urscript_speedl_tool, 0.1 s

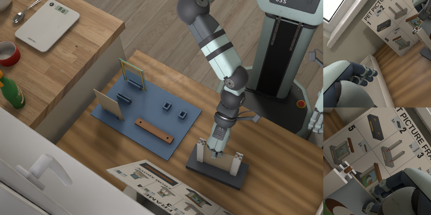R 94 1145 439, -3 100 -7, -46 -8 -89, 2, tips 13 31 105, 21 45 106, 6 46 105, -9 36 46. L 367 1009 497, 0 100 0, 42 0 91, 81, tips 13 10 103, 18 -89 104, 3 -89 105, -11 -90 102. Base. Camera 1311, -7 88 47, 100 8 0

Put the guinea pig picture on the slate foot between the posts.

speedl(in_tool([0.001, 0.001, -0.012, 0.00, 0.00, 0.00]), a=5) # right
rq_move(244) # right
set_thumb([-0.004, -0.018, 0.003]) # right
set_index([0.001, 0.020, 0.002]) # right
set_middle([0.001, 0.020, 0.002]) # right
set_ring([0.000, 0.000, 0.000]) # right
speedl(in_tool([0.000, 0.000, 0.000, 0.00, 0.00, 0.00]), a=5) # left
rq_move(0) # left
set_thumb([0.000, 0.000, 0.000]) # left
set_index([0.000, 0.000, 0.000]) # left
set_middle([0.000, 0.000, 0.000]) # left
set_ring([0.000, 0.000, 0.000]) # left
set_base([0.000, 0.000, 0.00])
